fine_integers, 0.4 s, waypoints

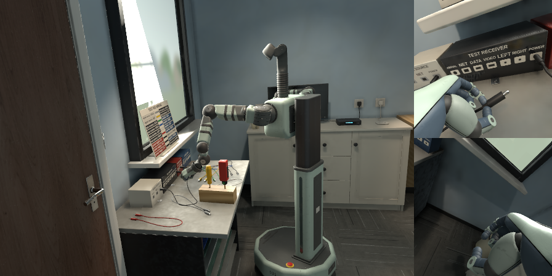R 479 -381 193, -3 16 -99, 98 17 0, 9, tips 15 24 90, 14 55 92, 5 37 62, -8 34 56. L 435 492 43, 42 -27 -87, -54 -84 -1, 0, tips 14 -29 90, 16 -44 91, 6 -37 54, -8 -36 48. Base. Camera -883 1619 739, 68 -69 -25, -72 -69 -8
47940,-38124,19344,-19326,-23027,-1600,932,1475,2415,9027,1441,5516,9186,478,3697,6242,-838,3364,5563,43501,49181,4281,27874,-8250,7525,0,1432,-2910,9036,1628,-4416,9123,560,-3735,5409,-838,-3566,4814,0,0,0

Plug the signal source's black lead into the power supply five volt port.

47934,-38137,19343,-19326,-23027,-1598,933,1481,2408,9028,1431,5521,9160,473,3717,6254,-838,3363,5585,43942,46162,5263,29306,-4539,7885,0,1487,-3347,8814,1680,-4053,8921,562,-3734,5419,-834,-3496,4767,-1,-1,-2
